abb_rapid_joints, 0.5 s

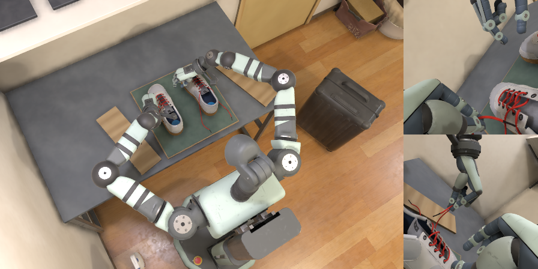R joints 111 35 63 79 18 -38 -89, 585 -69 942, 5 31 -95, 27 91 31, 9, tips 12 24 105, 13 55 105, 6 37 62, -8 33 55. L joints 104 34 85 105 58 27 -37, 570 64 919, 17 -12 -98, -95 26 -20, 0, tips 11 -35 106, 14 -41 105, 6 -37 56, -8 -35 50. Torso joints 638. Base. Camera -30 280 2260, 27 -23 -94, -51 -86 6
T_ROB_R: MoveAbsJ [110.7,35.1,62.6,79.3,18.0,-37.9,-89.3], vmax, fine, tool0;
T_ROB_R: g_MoveTo 9.3;
T_ROB_R: Set_thumb [12.4,23.8,104.7];
T_ROB_R: Set_index [12.5,54.6,105.4];
T_ROB_R: Set_middle [5.5,36.8,62.0];
T_ROB_R: Set_ring [-8.2,33.4,55.4];
T_ROB_L: MoveAbsJ [103.6,33.9,84.9,105.5,58.1,26.6,-37.5], vmax, fine, tool0;
T_ROB_L: g_MoveTo 0.0;
T_ROB_L: Set_thumb [10.9,-34.7,105.5];
T_ROB_L: Set_index [14.3,-41.0,104.8];
T_ROB_L: Set_middle [5.5,-37.1,55.7];
T_ROB_L: Set_ring [-8.3,-35.0,49.6];
Set_torso [638.3];
Set_base [0.0,0.0,0.0];

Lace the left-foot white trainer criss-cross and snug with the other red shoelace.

T_ROB_R: Set_thumb [12.8,23.2,104.2];
T_ROB_R: Set_index [11.9,54.7,105.6];
T_ROB_R: Set_middle [5.5,36.8,61.8];
T_ROB_R: Set_ring [-8.3,33.7,55.0];
T_ROB_L: MoveAbsJ [103.8,32.9,85.2,105.1,60.3,27.2,-32.0], vmax, fine, tool0;
T_ROB_L: Set_thumb [13.5,-46.8,101.7];
T_ROB_L: Set_index [16.2,-33.6,101.9];
T_ROB_L: Set_middle [5.6,-36.6,55.3];
T_ROB_L: Set_ring [-8.3,-35.0,49.5];
